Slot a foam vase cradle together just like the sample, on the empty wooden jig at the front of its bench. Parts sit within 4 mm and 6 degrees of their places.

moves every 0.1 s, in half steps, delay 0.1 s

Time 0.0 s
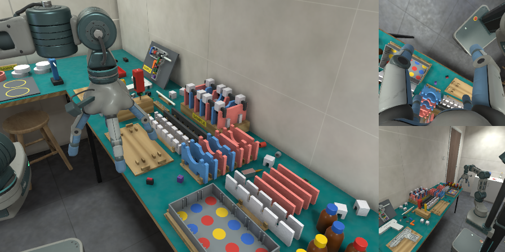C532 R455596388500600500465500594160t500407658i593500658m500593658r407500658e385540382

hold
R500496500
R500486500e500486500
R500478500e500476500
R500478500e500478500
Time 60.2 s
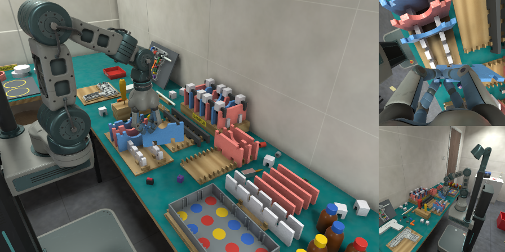C532 R458636466501600500589499455014t500485657i516500657m500518656r481500656e412536422

R437498487498464501500i495501497m501492496r506501497
R444504489500468503500
R460516492501474502500e481498490
R478520495501484502500e490498503
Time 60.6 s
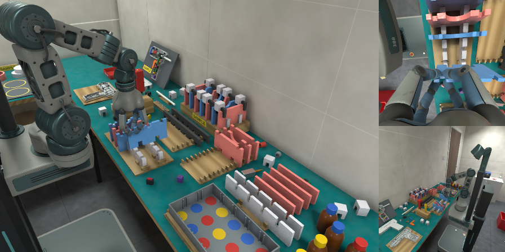C532 R447637464500600500597500476014t500485657i516500656m500518656r481500656e407536416

R490512498e496500508
R500506503i495501498m501493497r506501497
Ri495501498m501493497r506501497
R500500500i495501498m501493497
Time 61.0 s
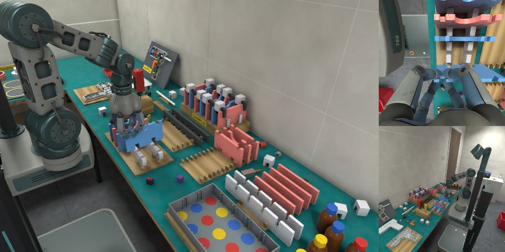C532 R445639464500600500598500480014t500485657i516500656m500518656r481500656e406536417

Ri495501498m501493497r506501498
Ri495501498m501493497r506501498
Ri495501498m501493497r506501498
Ri495501498m502493497r506501497
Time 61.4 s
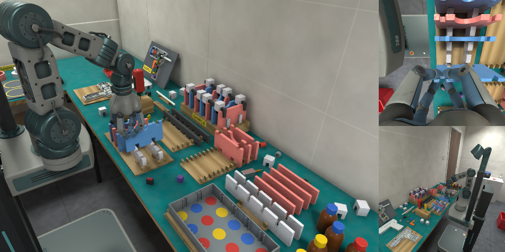C532 R445639464500600500598500480014t500485657i516500657m500518656r481500656e406536417

Ri495501498m502493497r506501497
Ri495501498m502493497r506501497
R500508500498502501500i495501497m502493496r506501497
R500524500498504501500i495501497m502493496r506501497
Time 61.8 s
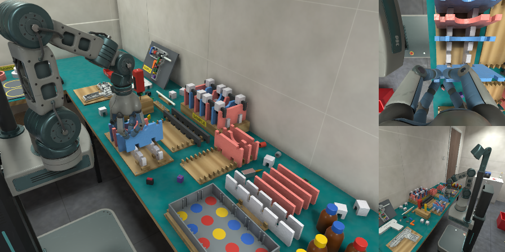C532 R445639464500600500598500480014t500485657i516500657m500518656r482500656e406536417

R500536500498506501500i495501497m502493496r506501497
R499540498i495501498m502493497
R500536500i495501498m502493497r506501497e511504522
R500532500t500505497i495501498m502493497r506501497
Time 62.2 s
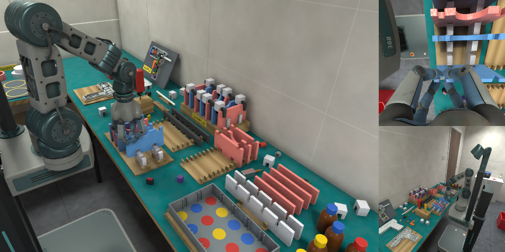C532 R445647464499600499597501477014t500485657i516500656m500517656r482500656e409536421

R497528500i494501498m502493497r506501498
R500528500i494501498m502493497r506501498
R500520500i494501498m502493497r506501498
Rm502492496r506501497
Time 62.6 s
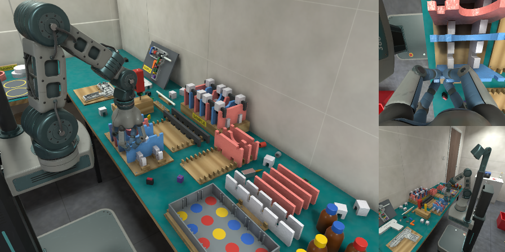C532 R445653464499600499597501477013t500485656i516500657m500518656r482500656e412537425

Rm502493496r506501497
R500504500i495501497m502493496r505501497
Rm502493497r505501498
Rt500502499i498500499m501496499r503500499
Rt500499500i500500501m500500501r500500501
Rt500498500i502500500m500502500r498500500
Rt500496500i504500500m500504500r496500500
Rt500489501i511500500m500510500r491500500
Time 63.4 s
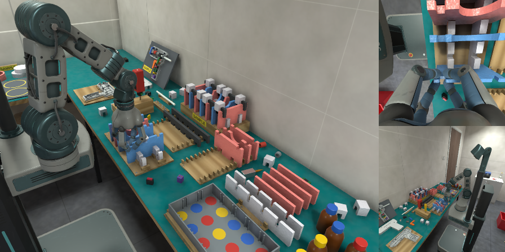C532 R445653464499600499597501477015t500484656i517500657m500518656r481500657e412537426

Rt500488501i512500501m500512501r489500501
Rm500508501r492500501
Rt500497501i504500501m500502501r498500501
R500488500
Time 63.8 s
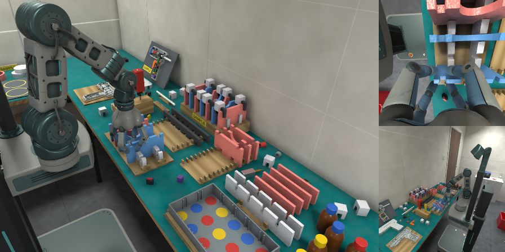C532 R445654464499600499597501477038t500472657i528500657m500529657r471500657e413537426

R500468500i499500500
R511454501500508500500
R529454507500520500500
R547466513500530500500
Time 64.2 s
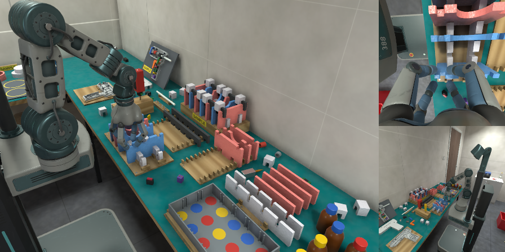C532 R446648464499600500597501475037t500472658i528500658m500528657r472500658e410536423

R561480517500536500500
R569492518499536498500
R572498518499536498500
R572500518500536500500
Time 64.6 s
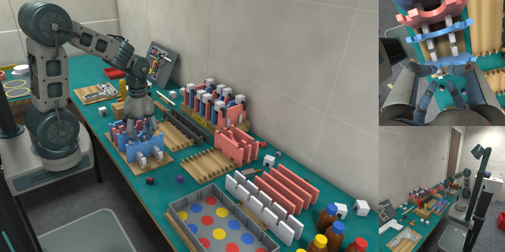C532 R458643467499600500588501452037t500472658i528500658m500528657r472500658e415537426

R571500517500536500500
R571500517500536497500e544520528
R572500518500536497500e544522526
R571500517500536497500
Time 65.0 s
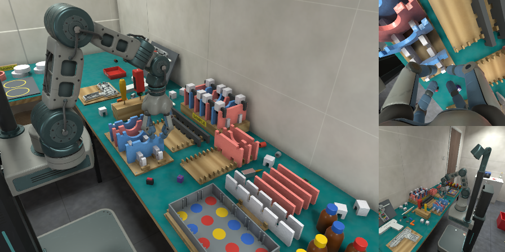C532 R473643471499600500572501430037t500472658i528500658m500528657r472500658e426540433

R572500518499536498500
R569500518499536498500
R569500518502536499500
R572500518502536499500
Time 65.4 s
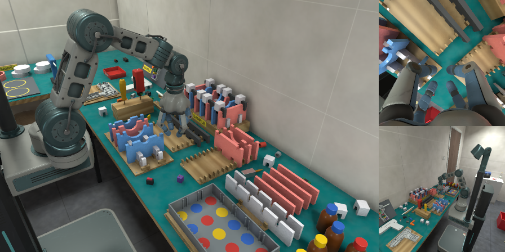C532 R489643474499600499550500414037t500472658i528500658m500528657r472500658e437544438

R572500518499536498500
R571500519500536497500
R569500518500536497500
R571500517500536497500
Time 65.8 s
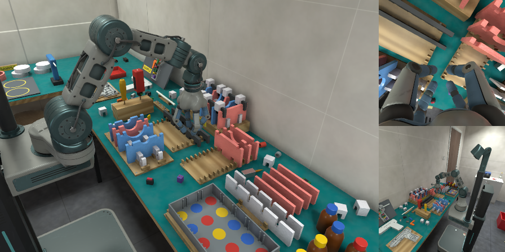C532 R504643479499600500525500403037t500472658i528500658m500528657r472500658e448549444

R572500518500536500500e550536523
R572500518500536500500
R571500517500536497500
R562504516500530497500
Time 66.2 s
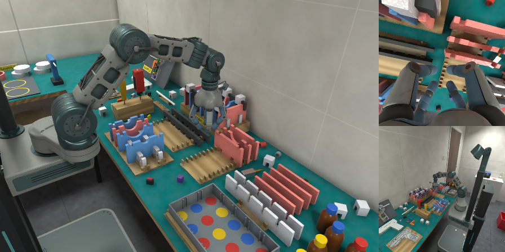C532 R519643482499600500498500400037t500472658i528500658m500528657r472500658e459556450

R546510511500522497500
R528512505500514500500
R511510504
hold
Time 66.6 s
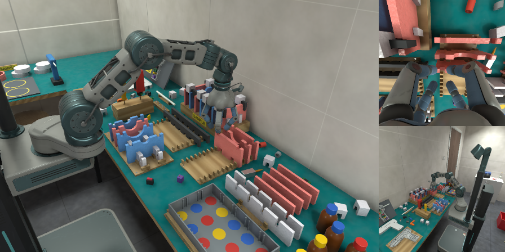C532 R530644485499600500480500402037t500472658i528500658m500528657r472500658e467562455

R497502500500500497500
R499500498
hold
hold
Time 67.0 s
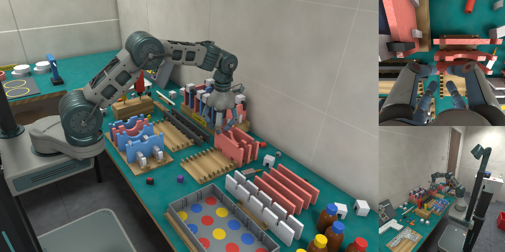C532 R530645485500600500480500402037t500472658i528500658m500528657r472500658e467562454

R500516500
R499532498500498500500
R500536500
R500530500
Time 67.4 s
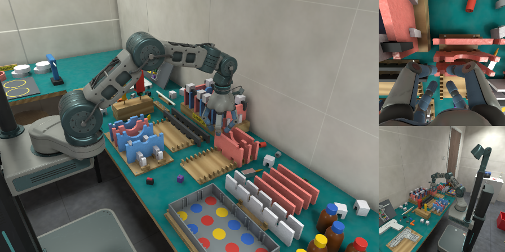C532 R530649485500600500481500402037t500472658i528500658m500528657r472500658e468563455

R500520500
R500510500
hold
hold
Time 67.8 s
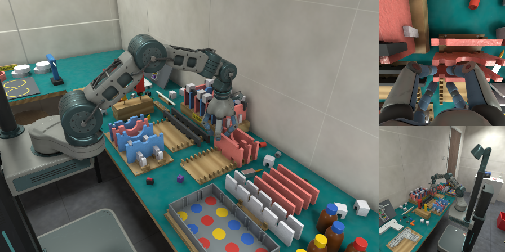C532 R530653485500600500481500402037t500472658i528500658m500528657r472500658e468564455

hold
Rt500506500i495500500m500495500r505500500
hold
Rt500506500i495500500m500495500r505500500
Rt500506500i494500500m500495500r505500500
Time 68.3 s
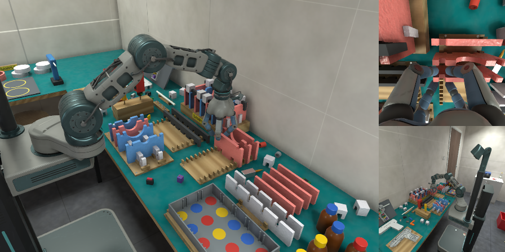C532 R530653485500600500481500402028t500477658i524500658m500524657r476500658e468564455

Rt500506500i495500500m500495500r505500500
Rt500506500i495500500m500495500r505500500
Rt500501499i494500500m500499500r501500500
Rt500503499i498500499m500498499r503500499
Rt500506497i494500497m500493497r507500497
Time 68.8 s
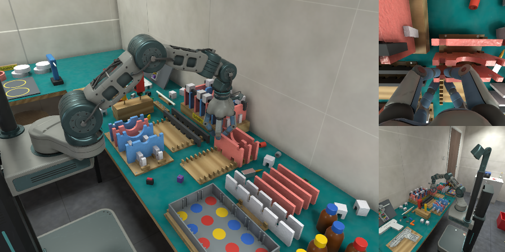C532 R530653485500600500481500402020t500482659i519500658m500521658r479500658e468564455

Rt500508496i492500495m500489495r511500495
R499484498
R500456500t500506497
R490430503500492500500m500492496
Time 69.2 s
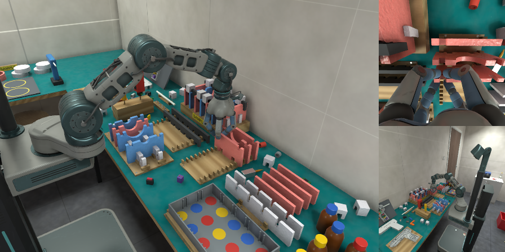C532 R530652485500600500481500402015t500484657i517500657m500518657r481500657e468563455

R472414507500478500500e468468490
R446418511498466501500
R422436515498462501500
R404458522500460500500
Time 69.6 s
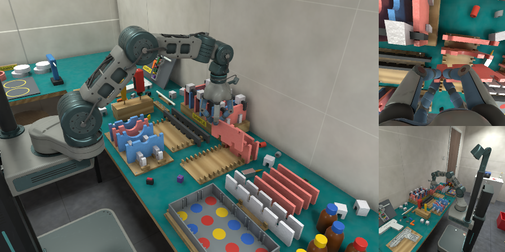C532 R524636486500600500495500400014t500485657i516500656m500517656r482500657e461556453

R397472523501462502500
R394482523500462503500
R393490524498462501500
R391494525498460501500
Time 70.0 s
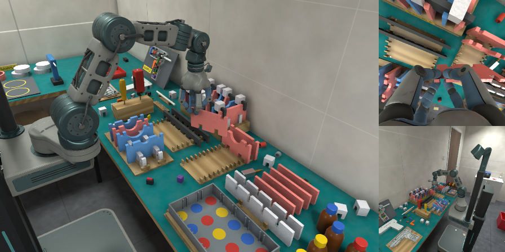C532 R503629490501600500523500403014t500485657i516500656m500517656r482500657e446547449

R391494522500460503500
R394496523500462503500
R393496524500462503500
R391496525500462503500
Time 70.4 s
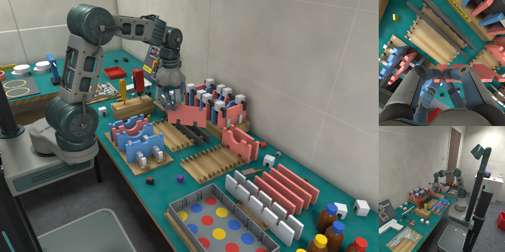C532 R480627495501600500550499414014t500485657i516500656m500517656r482500657e433541445

R393496524501462502500
R393496524501462502500
R393496524498460501500
R393496524498460501500e472496492
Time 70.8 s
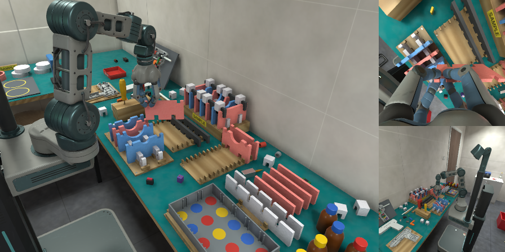C532 R457626500501600500572500431014t500485657i516500656m500517656r482500657e424538440

R393494524500462503500e476498494
R391494522500462503500
R394498525500462503500
R401510525501462502500
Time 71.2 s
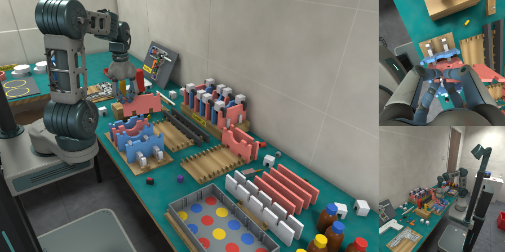C532 R434625505501600500589499455014t500485657i516500656m500517656r482500657e419537439

R412532519501464502500e513498528
R439554514498474501500
R474566509498488501500
R494554499
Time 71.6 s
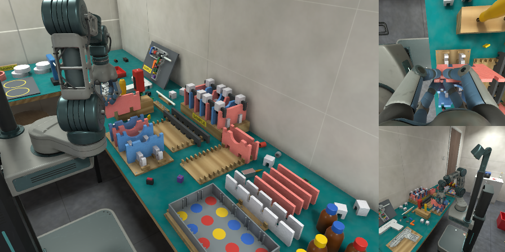C532 R416632510501600500598499478014t500485657i516500656m500517656r482500657e420537444

R502528499m499493497r509500496
R503510500
hold
hold
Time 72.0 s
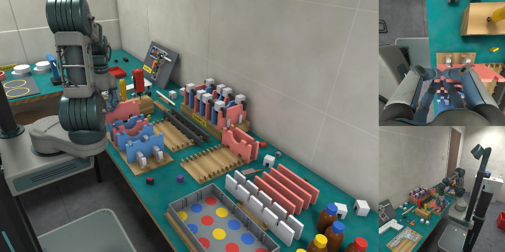C532 R415639510500600499598500480014t500485657i516500656m500517656r482500657e420537448

hold
hold
hold
R500520500
R500538497
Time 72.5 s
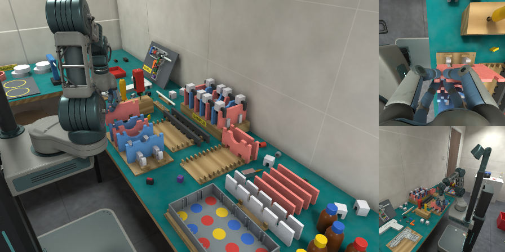C532 R415640510500600500598500479014t500485657i516500656m500517656r482500657e420537448

R500542497500502500500e505502525
R499538498
R500532500
R500528500
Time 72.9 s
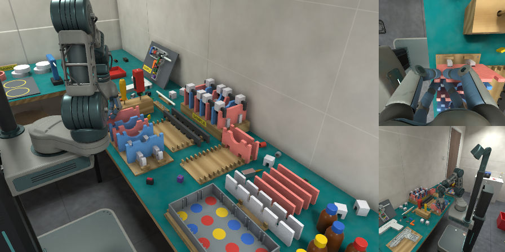C532 R415648509500600499598500479014t500485657i516500656m500517656r482500657e420538453

R502526499
R500522500
R500514500
hold
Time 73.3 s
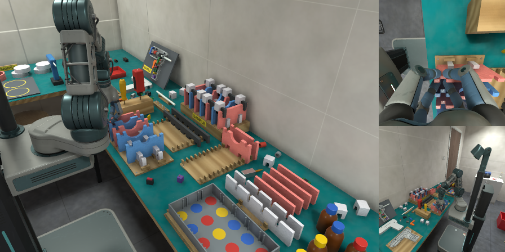C532 R415653509500600500598500478013t500485657i516500656m500517656r483500657e420539457

Rt500504499i495499498m499493497r509499496
Ri495499498m499493497
Rt500503499i496500499m499495498r507500497
Rt500501499i499500499m500498499r502500499
Rt500499500i501500500m500501500r499500500
Rt500497500i503500500m500503500r497500500
Rt500495500i505500500m500505500r495500500
Rt500488500i511500500m500511500r489500500
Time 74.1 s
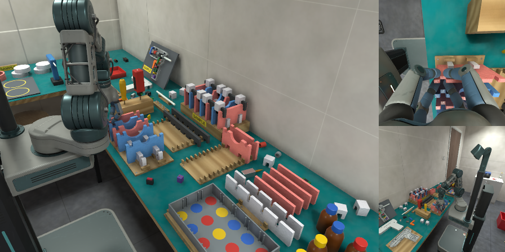C532 R415654509500600500598500478018t500482657i518500656m500519656r481500657e420539457

Rt500487500i513500501m500512501r488500501
Rt500492501i507500501m500506501r494500501
R500496500t500498501i502500501
R500478500t500502500
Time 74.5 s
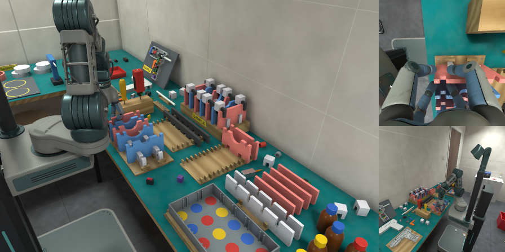C532 R415654509500600500598500479040t500470657i529500657m500529657r470500658e420539457

R504458499500502500500m500499500r501500500
R532448494500514500500
R562452490500528500500
R585468487500534500500
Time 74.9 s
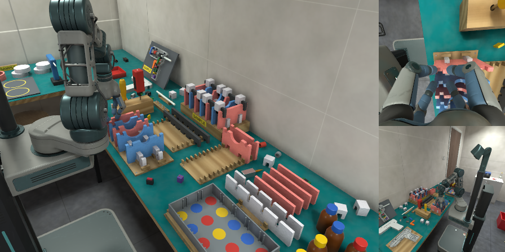C532 R419645509500600500596500472037t500472657i528500657m500528657r471500658e421538451

R599486485500536500500
R605494486499536498500
R605496483499538498500
R605496483500538500500
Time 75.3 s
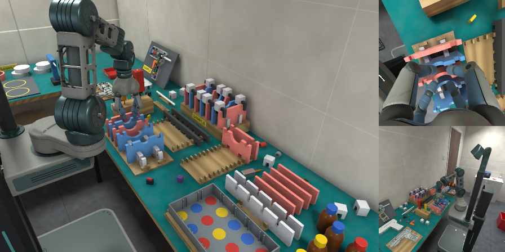C532 R440642505500600500585500448037t500472657i528500657m500528657r471500658e424538447

R605496483500536500500
R604496484499536498500
R604496484500536497500
R604496484500536497500
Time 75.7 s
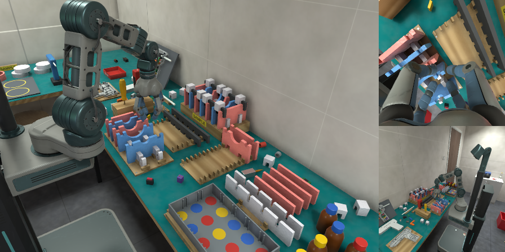C532 R463641502499600500568500426037t500472657i528500657m500528657r471500658e429539449

R605496483499536498500
R605496486499536498500
R605494486502538499500
R604494484502538499500
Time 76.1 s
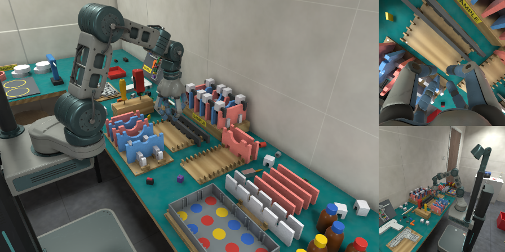C532 R485640498499600499545500411037t500472657i528500657m500528657r471500658e439542452

R604496481500536497500e554530512
R604496484499536498500
R604496484499536498500
R605496486500536497500
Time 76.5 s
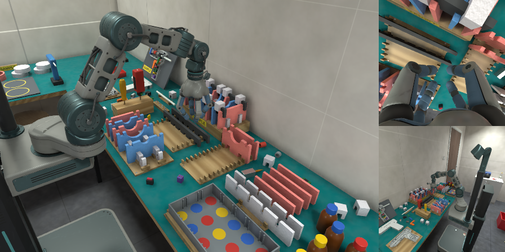C532 R508638495499600500519500402037t500472657i528500657m500528657r471500658e451548455

R604498484500536497500
R605500483502536499500
R599508485500536500500
R572526490499528498500
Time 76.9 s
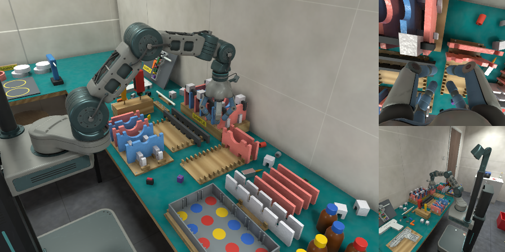C532 R530638491499600500492500400037t500472657i528500657m500528657r471500658e465557460

R540540495500518497500
R517530499500510497500
R506514501
hold
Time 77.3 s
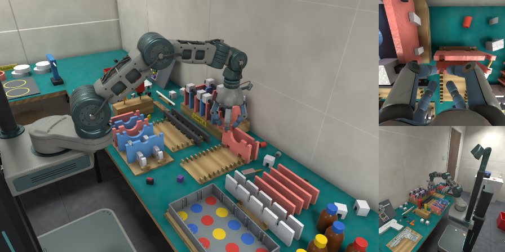C532 R538645490499600500480500402037t500472657i528500657m500528657r472500658e474564463

hold
hold
hold
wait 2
R498518501500502500500
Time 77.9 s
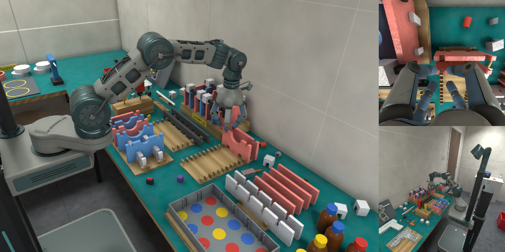C532 R538645490500600500480500402037t500472657i528500657m500528657r472500658e473564463

R498534501500504500500
R498536501500504500500e506516498
R500530500
R499518498
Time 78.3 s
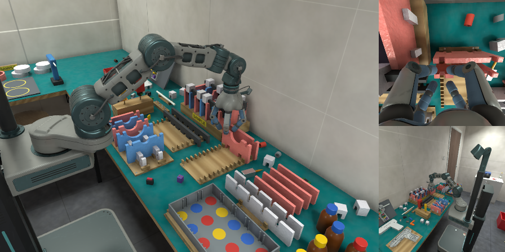C532 R538650490500600500478500402037t500472657i528500657m500528657r472500658e474566463

R500510500
hold
R500500500
hold
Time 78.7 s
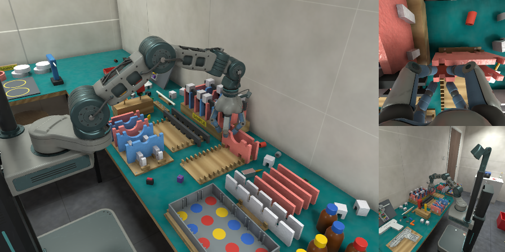C532 R538653490500600500478500403037t500472657i528500657m500528657r472500658e475567463

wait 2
Rt500504500i495500500m500495500r505500500
hold
Rt500504500i495500500m500495500r505500500
Rt500504500i495500500m500495500r505500500
Rt500504500i495500500m500495500r505500500
